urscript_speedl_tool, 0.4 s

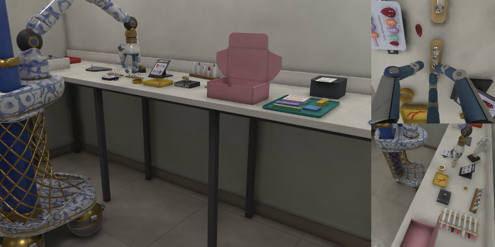R -297 310 1964, -1 100 0, 91 1 42, 21, tips 0 -30 147, 11 6 148, -12 7 148. Base. Camera 1153, 0 30 95, 100 1 0

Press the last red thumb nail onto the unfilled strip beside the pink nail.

speedl(in_tool([0.000, 0.000, 0.006, 0.00, 0.00, 0.00]), a=5)
rq_move(216)
set_thumb([0.000, 0.000, 0.000])
set_index([0.000, 0.000, 0.000])
set_middle([0.000, 0.000, 0.000])
set_base([0.000, 0.000, 0.000])
